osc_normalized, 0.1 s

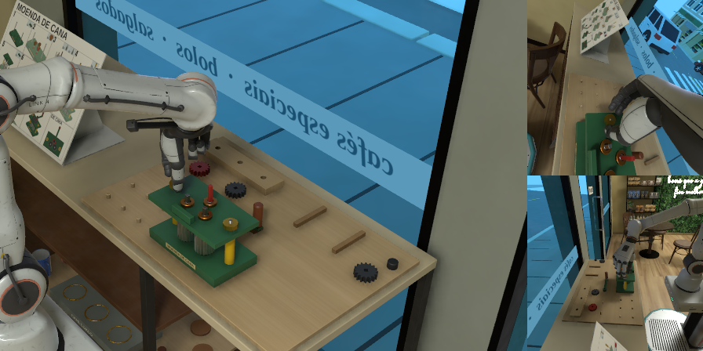R 506 94 165, 0 -1 -100, 52 85 -1, 36, tips 21 38 177, 33 95 178, 9 95 178, -14 57 93, -30 55 85. Base. Camera -379 -1063 1176, 58 58 -57, 73 -68 5

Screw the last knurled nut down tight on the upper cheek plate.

[-0.002, 0.000, -0.006, -0.001, -0.003, 0.274, 0.47, 0.000, 0.000, 0.000, 0.000, 0.000, 0.000, 0.000, 0.000, 0.000, 0.000, 0.000, 0.000, 0.000, 0.000, 0.000, 0.000, 0.000, 0.000]
